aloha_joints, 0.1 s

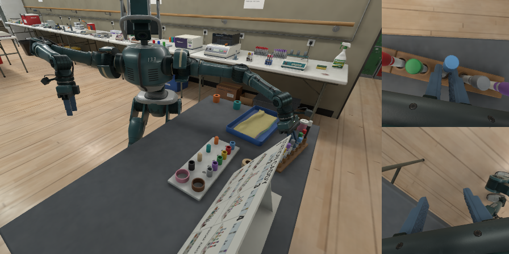R joints 127 57 -117 117 -79 80 -54, 427 -243 913, 18 0 -98, -92 -35 -17, 60. L joints 66 85 -71 58 78 -56 27, 419 772 806, 32 39 -86, 76 -65 -1, 12. Torso joints 256. Base. Camera 1140 371 1333, -83 -8 -55, -10 99 1
[1.144, 1.477, -1.246, 1.005, 1.354, -0.983, 0.467, 0.11, 2.215, 0.990, -2.045, 2.046, -1.378, 1.389, -0.950, 0.55, 0.256, 0.000, 0.000, 0.000]

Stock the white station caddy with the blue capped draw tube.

[1.150, 1.479, -1.240, 1.008, 1.349, -0.994, 0.465, 0.09, 2.215, 0.990, -2.045, 2.046, -1.378, 1.389, -0.950, 0.55, 0.256, 0.000, 0.000, 0.000]
